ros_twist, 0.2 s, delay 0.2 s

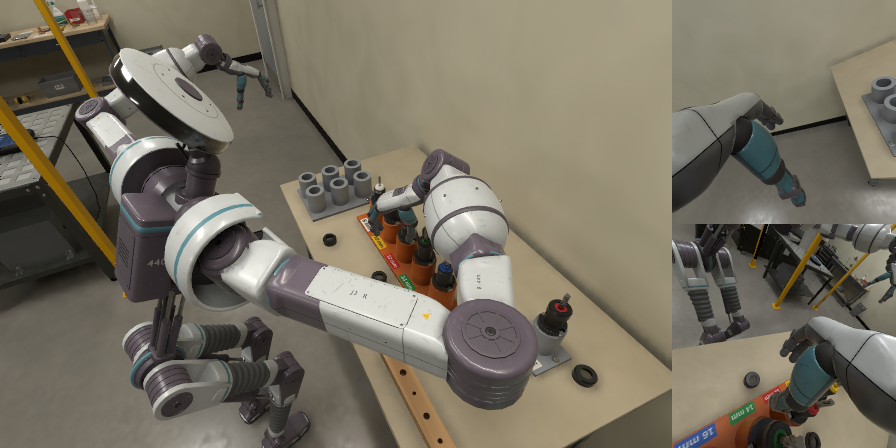R 498 -262 204, 1 0 -100, -35 94 0, 71, tips 21 12 153, 34 103 154, 9 103 155. L 603 587 330, 0 0 -100, -100 0 0, 119, tips 22 14 152, 30 -130 154, 6 -130 154. Camera -47 -740 916, 44 59 -68, 74 -66 -10

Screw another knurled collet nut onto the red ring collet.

right_twist: {linear: {x: -0.036, y: 0.036, z: -0.053}, angular: {x: 0.02, y: 0.00, z: 1.43}}
right_gripper: {position: 0.070}
right_thumb: {thumb_x: 0.000, thumb_y: 0.000, thumb_z: 0.000}
right_index: {index_x: 0.000, index_y: 0.000, index_z: 0.000}
right_middle: {middle_x: 0.000, middle_y: 0.000, middle_z: 0.000}
left_twist: {linear: {x: 0.000, y: 0.000, z: 0.000}, angular: {x: 0.00, y: 0.00, z: 0.00}}
left_gripper: {position: 0.119}
left_thumb: {thumb_x: 0.000, thumb_y: 0.000, thumb_z: 0.000}
left_index: {index_x: 0.000, index_y: 0.000, index_z: 0.000}
left_middle: {middle_x: 0.000, middle_y: 0.000, middle_z: 0.000}
